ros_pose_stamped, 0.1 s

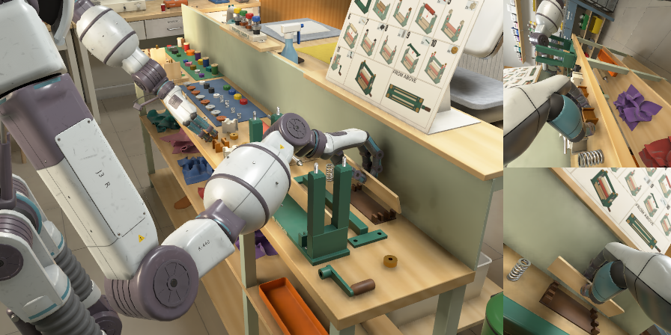R 719 -106 77, 48 -14 -87, 88 6 48, 1, tips 23 47 153, 32 68 154, 6 68 154. L 487 430 19, 65 2 -76, -7 100 -4, 27, tips 22 -35 153, 30 -82 154, 6 -83 155. Base. Camera 77 -1002 672, 32 82 -47, 92 -38 -4
right_pose: {position: {x: 0.7188, y: -0.1064, z: 0.0771}, orientation: {x: 0.676, y: 0.691, z: 0.123, w: 0.227}}
right_gripper: {position: 0.0009}
right_thumb: {thumb_x: 0.0229, thumb_y: 0.0469, thumb_z: 0.1526}
right_index: {index_x: 0.0315, index_y: 0.0684, index_z: 0.1536}
right_middle: {middle_x: 0.0064, middle_y: 0.0680, middle_z: 0.1542}
left_pose: {position: {x: 0.4875, y: 0.4301, z: 0.0193}, orientation: {x: -0.041, y: 0.938, z: -0.006, w: 0.344}}
left_gripper: {position: 0.0273}
left_thumb: {thumb_x: 0.0221, thumb_y: -0.0349, thumb_z: 0.1530}
left_index: {index_x: 0.0299, index_y: -0.0825, index_z: 0.1544}
left_middle: {middle_x: 0.0059, middle_y: -0.0828, middle_z: 0.1546}
base: {forward: 0.0000, left: 0.0000, turn_left: 0.000}

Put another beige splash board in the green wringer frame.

right_pose: {position: {x: 0.6804, y: -0.0969, z: 0.1055}, orientation: {x: 0.682, y: 0.696, z: 0.095, w: 0.206}}
right_gripper: {position: 0.0000}
right_thumb: {thumb_x: 0.0249, thumb_y: 0.0755, thumb_z: 0.1399}
right_index: {index_x: 0.0295, index_y: 0.0500, index_z: 0.1452}
right_middle: {middle_x: 0.0064, middle_y: 0.0579, middle_z: 0.1485}
left_pose: {position: {x: 0.4875, y: 0.4304, z: 0.0194}, orientation: {x: -0.041, y: 0.938, z: -0.006, w: 0.344}}
left_gripper: {position: 0.0126}
left_thumb: {thumb_x: 0.0254, thumb_y: -0.0660, thumb_z: 0.1419}
left_index: {index_x: 0.0297, index_y: -0.0625, index_z: 0.1477}
left_middle: {middle_x: 0.0065, middle_y: -0.0709, middle_z: 0.1503}
base: {forward: 0.0000, left: -0.0001, turn_left: 0.000}
